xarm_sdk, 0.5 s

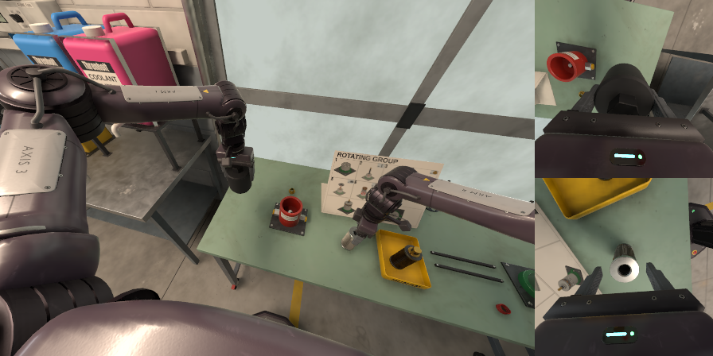R 508 -236 979, 0 -1 -100, -96 28 0, 80. L 539 230 1136, 0 0 -100, -7 100 0, 86. Base. Camera 135 20 1612, 65 17 -74, 25 -97 0
right.set_servo_cartesian([508.0, -235.6, 978.9, 179.9, -0.4, -106.0])
right.set_gripper_position(616)
left.set_servo_cartesian([538.6, 229.9, 1135.6, -179.8, 0.1, -175.8])
left.set_gripper_position(662)
base.move(0.0, 0.0, 0.0)

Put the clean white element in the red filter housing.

right.set_servo_cartesian([508.2, -236.1, 950.0, 180.3, -0.1, -106.0])
right.set_gripper_position(361)
left.set_servo_cartesian([538.4, 229.7, 1136.3, -179.9, 0.1, -175.8])
left.set_gripper_position(584)
base.move(-0.2, 0.2, 0.0)
